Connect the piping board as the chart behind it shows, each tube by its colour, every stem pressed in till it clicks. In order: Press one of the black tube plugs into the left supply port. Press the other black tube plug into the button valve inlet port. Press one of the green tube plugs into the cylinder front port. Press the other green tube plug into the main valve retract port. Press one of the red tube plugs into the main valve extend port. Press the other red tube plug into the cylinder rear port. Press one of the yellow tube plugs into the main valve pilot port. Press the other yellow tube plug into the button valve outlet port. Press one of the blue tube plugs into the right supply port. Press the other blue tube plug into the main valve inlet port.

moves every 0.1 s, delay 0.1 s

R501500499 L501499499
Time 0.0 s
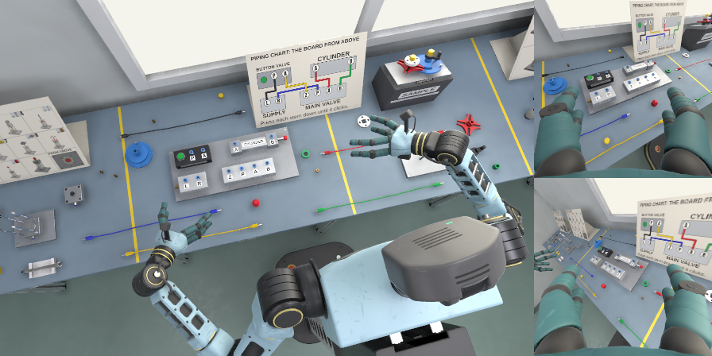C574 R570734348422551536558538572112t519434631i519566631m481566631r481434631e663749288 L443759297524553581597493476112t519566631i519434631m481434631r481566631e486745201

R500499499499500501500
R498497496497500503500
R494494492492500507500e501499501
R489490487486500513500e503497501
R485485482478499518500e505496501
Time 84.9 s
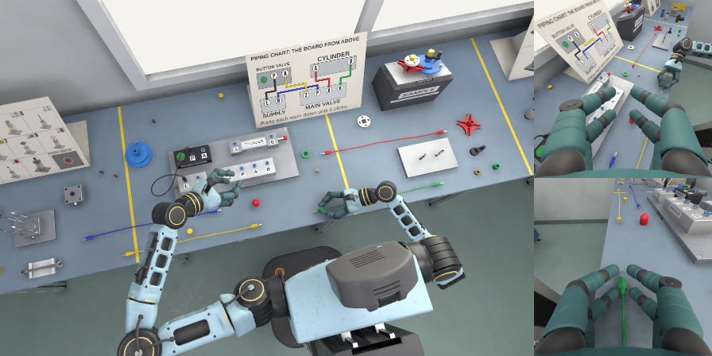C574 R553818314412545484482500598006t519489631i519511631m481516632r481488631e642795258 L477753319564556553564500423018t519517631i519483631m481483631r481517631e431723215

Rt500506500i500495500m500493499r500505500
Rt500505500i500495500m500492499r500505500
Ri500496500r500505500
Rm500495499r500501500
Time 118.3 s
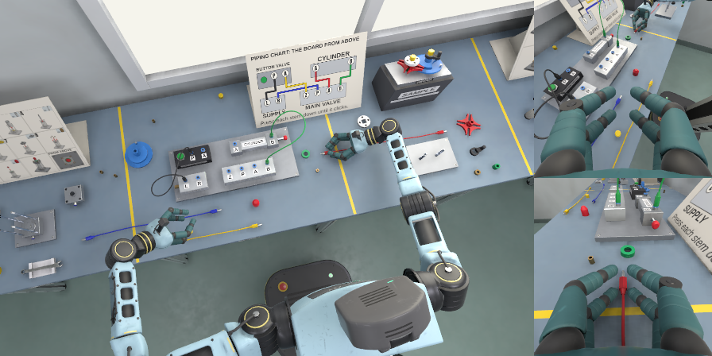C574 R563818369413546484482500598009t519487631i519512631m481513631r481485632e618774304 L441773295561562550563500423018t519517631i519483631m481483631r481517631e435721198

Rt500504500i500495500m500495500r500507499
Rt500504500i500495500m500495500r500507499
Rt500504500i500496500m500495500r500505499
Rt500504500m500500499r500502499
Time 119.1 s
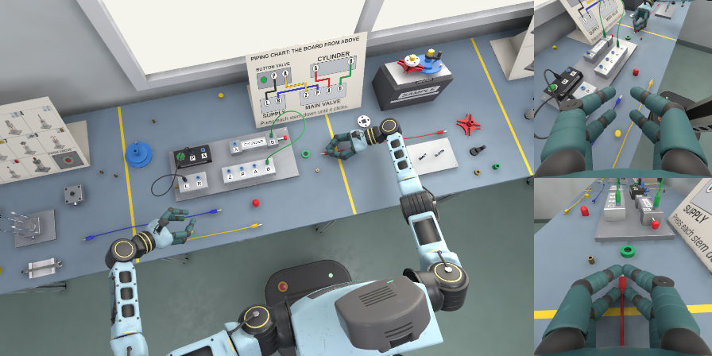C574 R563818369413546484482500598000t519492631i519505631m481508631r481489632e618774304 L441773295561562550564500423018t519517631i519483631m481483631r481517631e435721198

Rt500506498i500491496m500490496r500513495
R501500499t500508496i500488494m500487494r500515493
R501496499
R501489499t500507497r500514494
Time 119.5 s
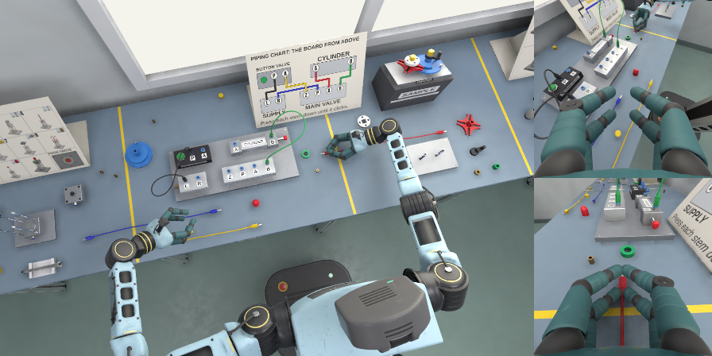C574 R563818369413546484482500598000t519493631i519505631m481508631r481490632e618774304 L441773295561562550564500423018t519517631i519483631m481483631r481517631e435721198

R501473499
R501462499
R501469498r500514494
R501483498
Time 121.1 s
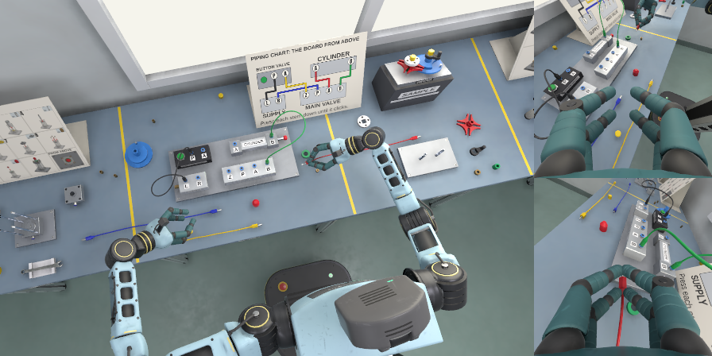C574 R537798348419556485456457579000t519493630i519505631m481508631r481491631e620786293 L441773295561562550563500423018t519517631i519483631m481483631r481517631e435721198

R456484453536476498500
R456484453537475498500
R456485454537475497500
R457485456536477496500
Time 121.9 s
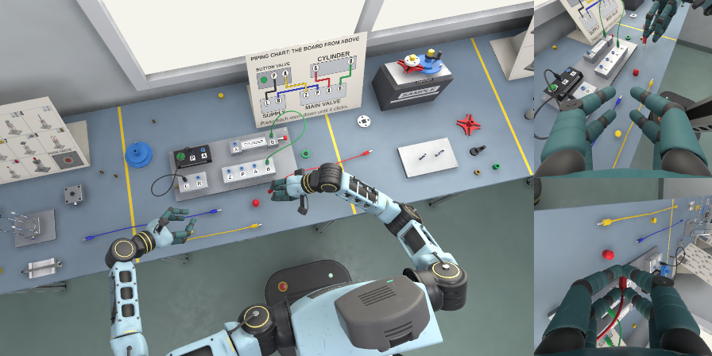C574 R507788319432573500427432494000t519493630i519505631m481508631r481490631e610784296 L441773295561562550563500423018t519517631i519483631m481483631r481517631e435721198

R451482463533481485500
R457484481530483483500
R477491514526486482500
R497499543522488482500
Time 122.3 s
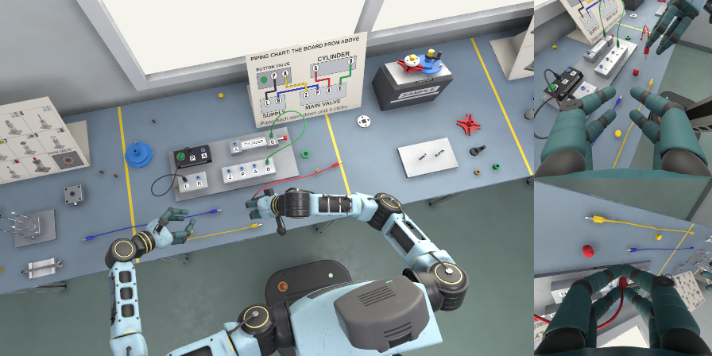C574 R489783309448583519422463450000t519493630i519505631m481508631r481491631e588769302 L441773295561562550564500423018t519517631i519483631m481483631r481517631e435721198

R512504564517489482500
R517507571513490482500
R516510569510492483500
R512515562508493486500
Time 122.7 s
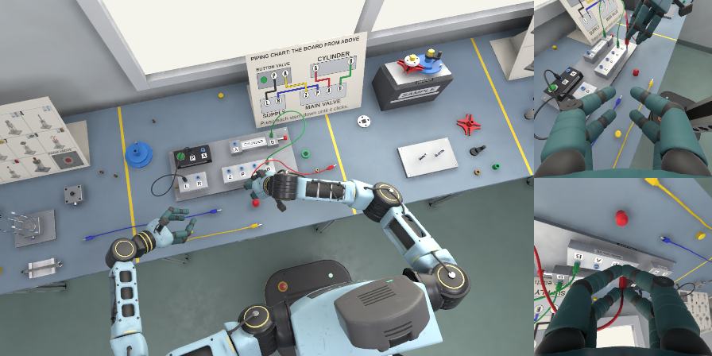C574 R493785330463588528424488437000t519493630i519505631m481508631r481491631e586760306 L441773295561562550564500423018t519517631i519483631m481483631r481517631e435721198

R507522547505496491500
R502527532502498495500
R501520516
R501511507
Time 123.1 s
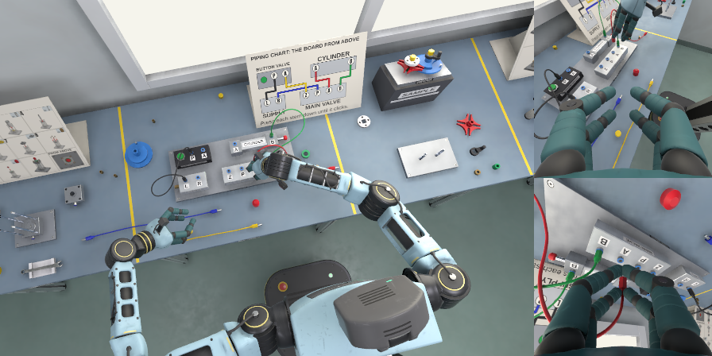C574 R494794347472591531427501432000t519493630i519505631m481508631r481491631e582756305 L441773295561562550564500423018t519517631i519483631m481483631r481517631e435721198

hold
hold
hold
hold
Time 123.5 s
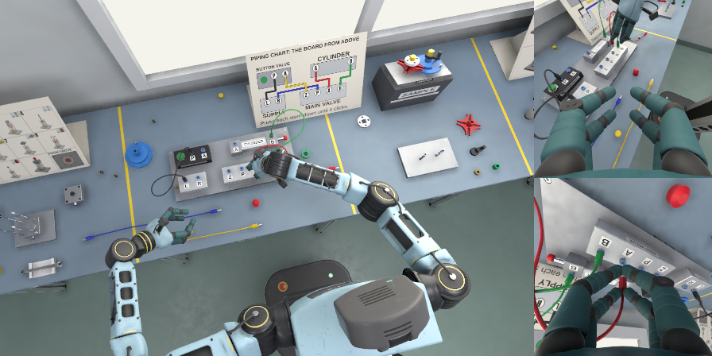C574 R494795347472591531426500432000t519493630i519505631m481508631r481491631e582756305 L441773295561562550564500423018t519517631i519483631m481483631r481517631e435721198

hold
R502499499
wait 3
R501508500501500501500
R501516500
R501518500501500501500
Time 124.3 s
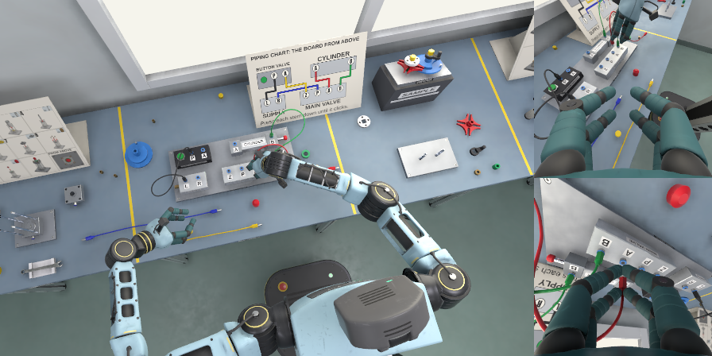C574 R495796347471590532426500432000t519493630i519505631m481508631r481491631e583757305 L441773295561562550563500423018t519517631i519483631m481483631r481517631e435721198

R501514499
R501510499
R501509499
R501510499
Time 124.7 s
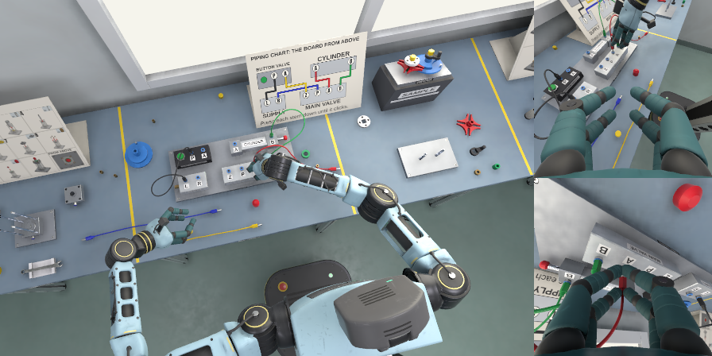C574 R494801347471590532426500432000t519493630i519505631m481508631r481491631e583759305 L441773295561562550563500423018t519517631i519483631m481483631r481517631e435721198

R501511500
R501512500
R501510501
R501511500m500488495
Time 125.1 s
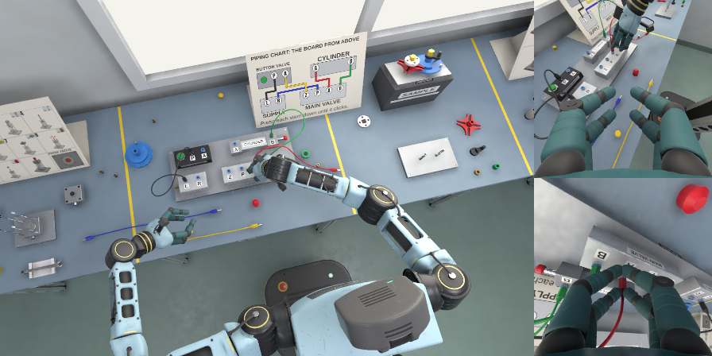C574 R494804347470590533426500432000t519493630i519505631m481507631r481491631e583760304 L441773295561562550563500423018t519517631i519483631m481483631r481517631e435721198

R501512501
hold
hold
hold
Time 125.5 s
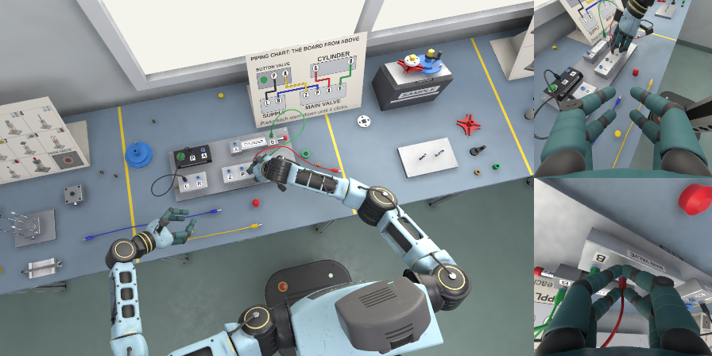C574 R494805347470589533426500432000t519493630i519505631m481508631r481491631e583761304 L441773295561562550563500423018t519517631i519483631m481483631r481517631e435721198

hold
hold
hold
R502502500499500500500t500505497i500491495m500490495r500511495
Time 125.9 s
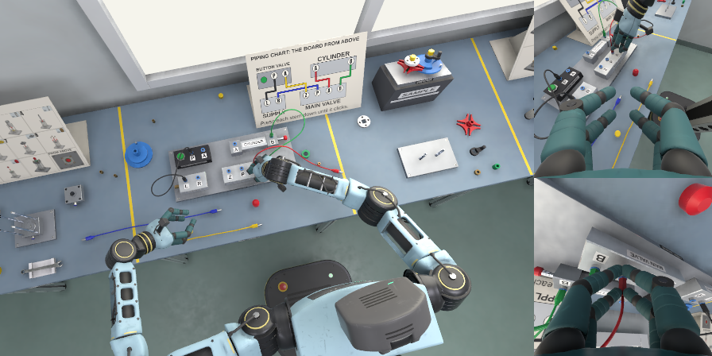C574 R494805347470589533426500432000t519493630i519505631m481508631r481491631e583761304 L441773295561562550563500423018t519517631i519483631m481483631r481517631e435721198

R502497499500500500500t500499499i500499498m500497498r500504498
R502496499t500492501i500509500m500506500r500495500
R503494498t500490501i500512501m500509501r500492500
R509485491499501501500m500509501r500492500
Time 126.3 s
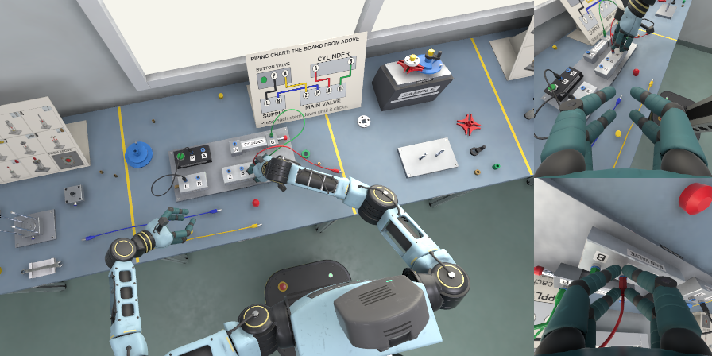C574 R494805348470589533426500432004t519489631i519509630m481511631r481489631e584761304 L441773296561562550563500423018t519517631i519483631m481483631r481517631e435721198

R516474483498504503500m500506500r500495500
R523466478493512508500t500499500m500502500r500498500
R529463476487521513500
R537469479482528516500
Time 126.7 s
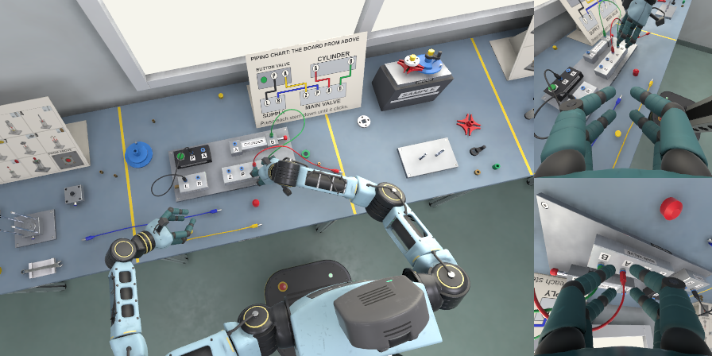C574 R500796342467589532421492439018t519483631i519517631m481518631r481483631e590762306 L441773295561562550563500423018t519517631i519483631m481483631r481517631e435721198

R543477483479532518500
R547484487476534518500
R548487490474534517500e541524492 L501499499500500500500
R547489492473533516500
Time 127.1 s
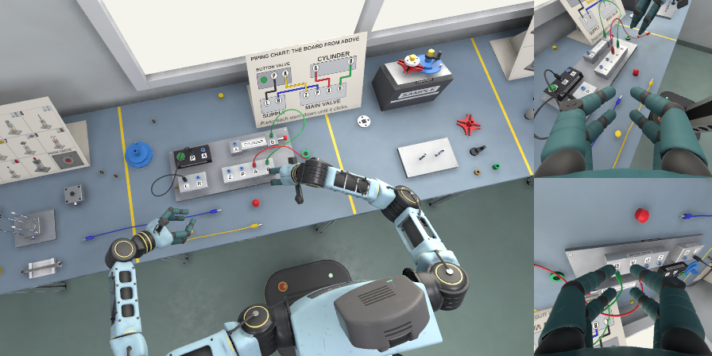C574 R516787335456587523410459485018t519483631i519517632m481517631r481483631e607772305 L441773295561562550563500423018t519517631i519483631m481483631r481517631e435721198

R545490494473532514500
R544490495472532514500
R545490496472532513500
R548489496471533514500
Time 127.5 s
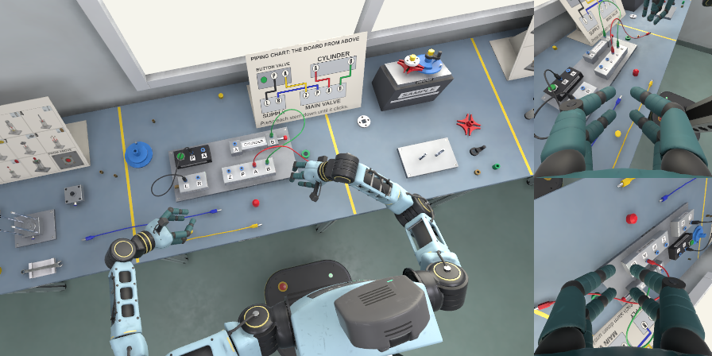C574 R530784333448584514421446529018t519483631i519517632m481517631r481483631e616778302 L441773295561562550563500423018t519517631i519483631m481483631r481517631e435721198

R550489496470533514500
R552490497470532514500
R553490497471531515500
R557490497472531516500
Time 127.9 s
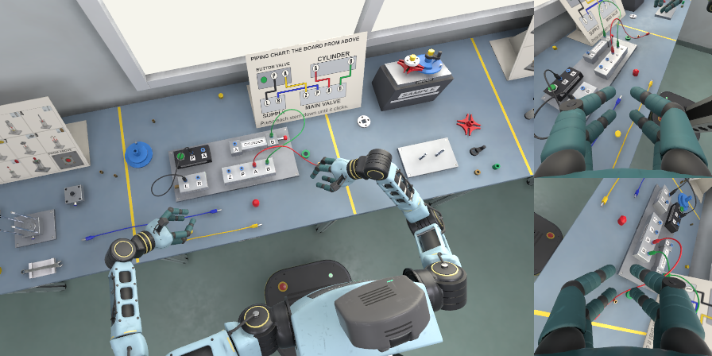C574 R547780332437578508451453573018t519483631i519517632m481517631r481483631e627785293 L441773295561562550563500423018t519517631i519483631m481483631r481517631e435721198

R561490496473530518500e528519458
R565491496475529519500e525519452
R568491495477528520500e520518449
R568492494479525519500e515515450
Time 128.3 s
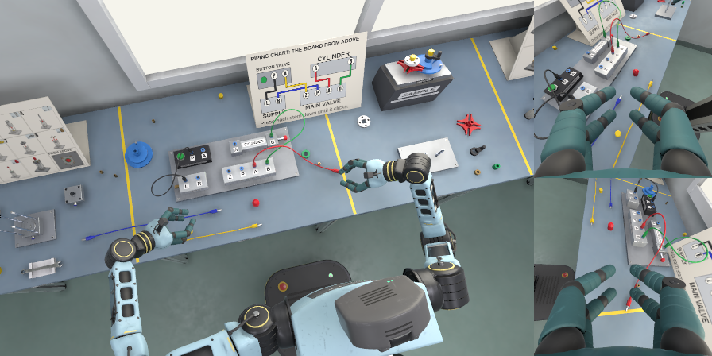C574 R571775330422562511496477597018t519483631i519517632m481517631r481483631e639793274 L441773295561562550563500423018t519517631i519483631m481483631r481517631e435721198

R566493494482522518500e508512454
R558494494486518516500e504509463
R548495495490514512500e507504471
R531497496494508507500e508500482
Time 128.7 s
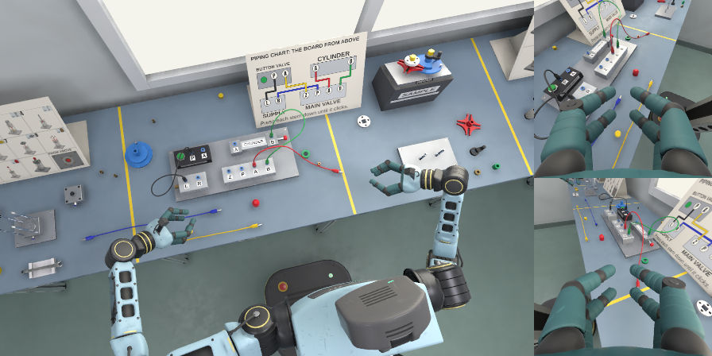C574 R590773329415549520520495598018t519483631i519517632m481517631r481483631e641796262 L441773295561562550563500423018t519517631i519483631m481483631r481517631e435721198

Re506498492
R505499499499501501500
hold
hold
B501499500
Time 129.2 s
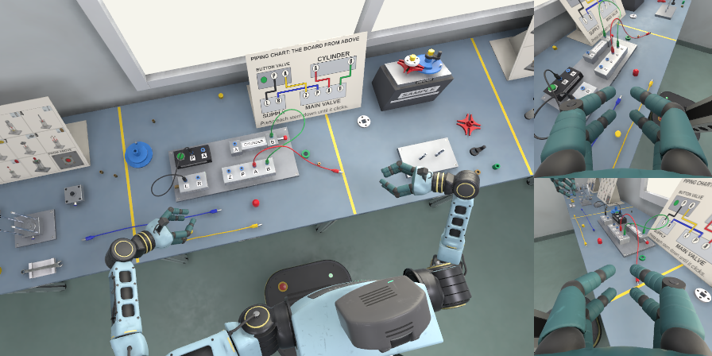C574 R595772328414546522525500597018t519483631i519517632m481517631r481483631e643796257 L441773295561562550563500423018t519517631i519483631m481483631r481517631e435721198

B508494500
B520486501
R503502503 L503500503 B531478501
B535475501
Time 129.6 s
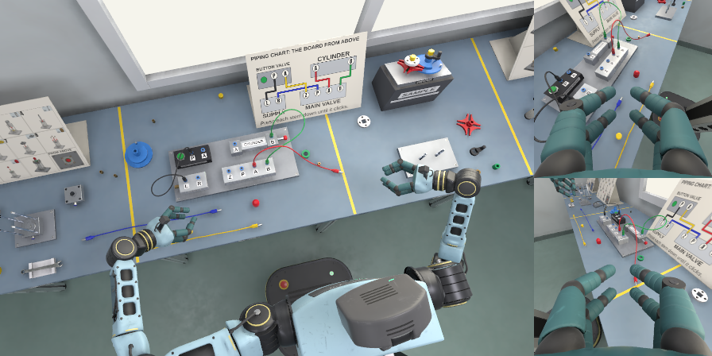C574 R597771333414546523525499597018t519483631i519517632m481517631r481483631e647796266 L443772300561561551564500423018t519517631i519483631m481483631r481517631e439721207

B532478501
B521486501
hold
hold
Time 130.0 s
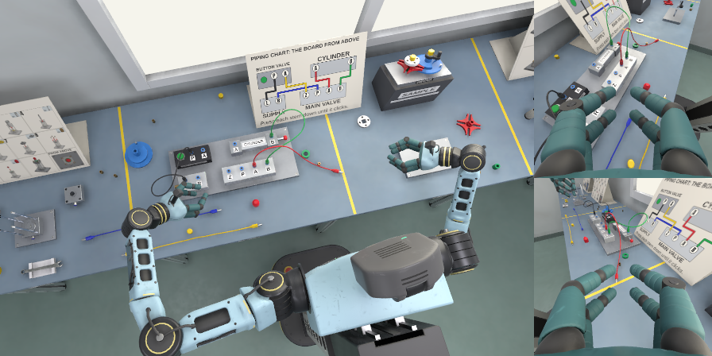C574 R604773349414546522525501597018t519483631i519517632m481517631r481483631e651796277 L450773316560562550564500423018t519517631i519483631m481483631r481517631e443721217

hold
hold
hold
hold
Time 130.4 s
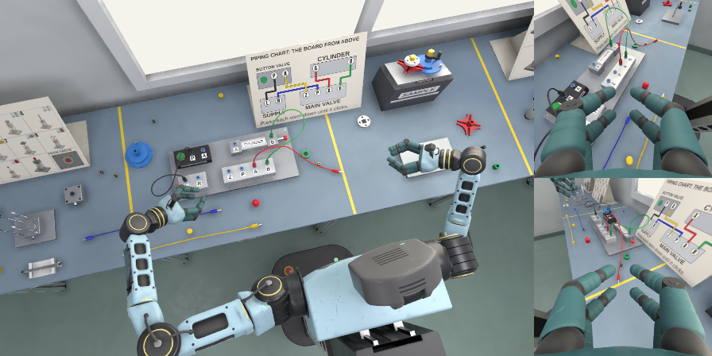C574 R602772346414546522525500597018t519483631i519517632m481517631r481483631e651796276 L448773313561561550564500423018t519517631i519483631m481483631r481517631e443721217

hold
hold
hold
hold
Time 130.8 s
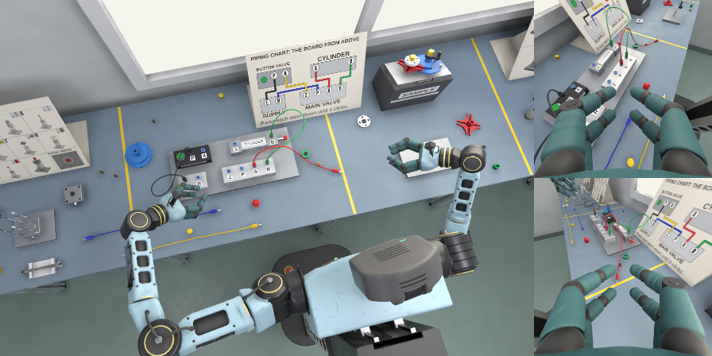C574 R603772347414546522525500597018t519483631i519517632m481517631r481483631e651796277 L449773314561562550564500423018t519517631i519483631m481483631r481517631e443721217

hold
L520502504500503500500
L540504509501506499500
L558506513501509499500
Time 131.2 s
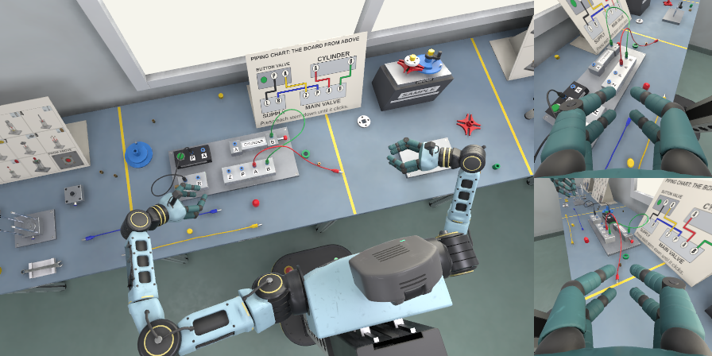C574 R603772347414546522525500597018t519483631i519517632m481517631r481483631e651796277 L450773314561562550563500422018t519517631i519483631m481483631r481517631e443721217

L566507516502511498500
L571508518502513498500
L573509518502514497500
L573509518502515497500
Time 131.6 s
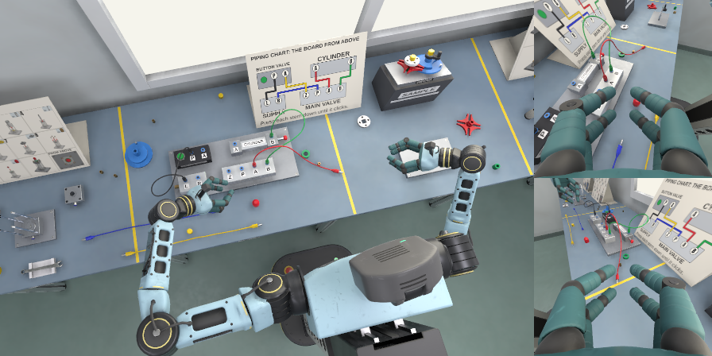C574 R603772347414546522525500597018t519483631i519517632m481517631r481483631e651796277 L472776320568560542553500415018t519517631i519483631m481483631r481517631e440725222

L572508518502515496500
L573508518502516496500
L574508518502517496500
L575508519502517497500
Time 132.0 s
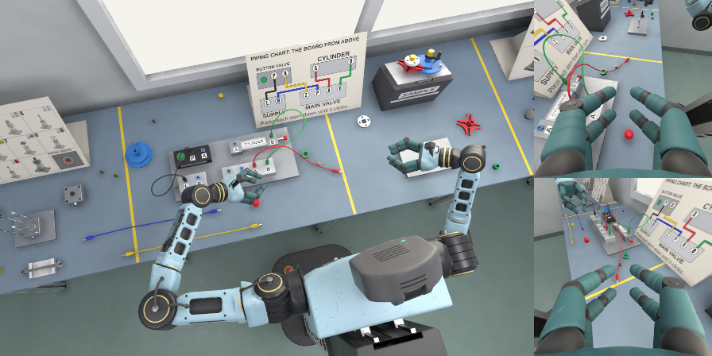C574 R603772347414546522525500597018t519483631i519517632m481517631r481483631e651796277 L501780326578556527533500406018t519517631i519483631m481483631r481517631e437744241

L575509519501517497500e517546564
L574509519501517497500e524539565
L573509519501517497500e531533565
L573508519501516497500e538529563
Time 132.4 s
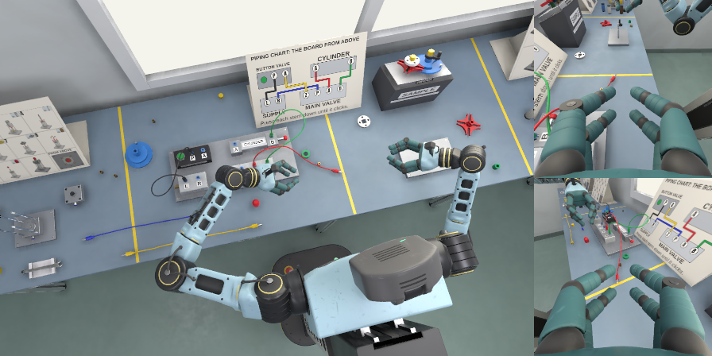C574 R603772347414546522525500597018t519483631i519517632m481517631r481483631e651796277 L528783333585552510512500401018t519517631i519483631m481483631r481517631e445759263

L574509519501515497500e545524561
L572513521501515497500e551520557
L565518523500514497500e555516552
L545528525500512497500
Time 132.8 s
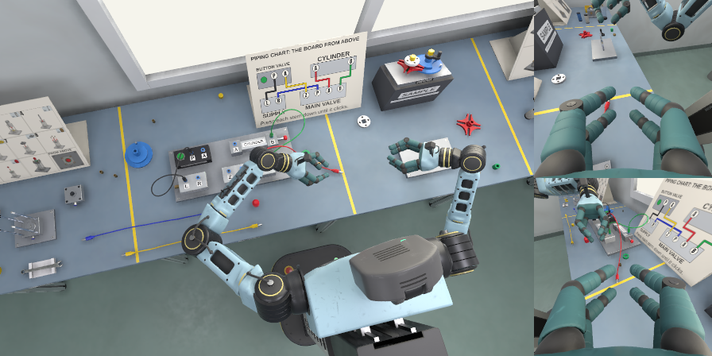C574 R603772347414546522525500597018t519483631i519517632m481517631r481483631e651796276 L550786339587549495495500400018t519517631i519483631m481483631r481517631e458766280

L524537526500509498500
L509544523501507499500
L502545519501506499500
L503544511501504499500
